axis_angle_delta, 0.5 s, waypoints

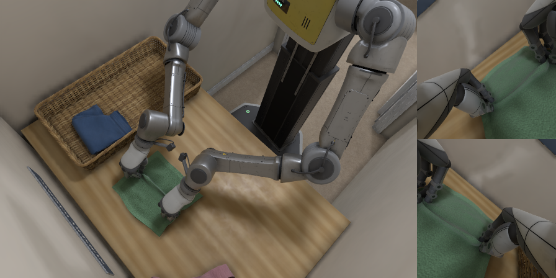R 721 -2 20, 3 0 -100, 98 18 3, 1, tips 16 38 136, 26 54 136, 6 56 137, -11 52 131. L 694 174 20, 3 0 -100, -100 -7 -3, 0, tips 17 -40 135, 26 -56 136, 7 -57 136, -12 -51 131. Base. Camera 809 440 1089, -31 -34 -89, -80 60 6

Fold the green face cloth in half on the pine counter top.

right position: 0.0 -0.1 2.8; rotation: 0.46 0.64 0.62 0.7; gripper: 0.0; thumb: 0.3 2.4 -0.8; index: -0.3 -1.1 -0.4; middle: -0.1 -0.9 -0.4; ring: 0.0 0.0 0.0
left position: 0.0 0.1 2.7; rotation: 0.04 0.44 -0.90 0.5; thumb: 0.2 -2.2 -0.8; index: -0.4 1.2 -0.5; middle: -0.1 0.7 -0.3; ring: 0.0 0.0 0.0
base: 0.0 0.0 0.0
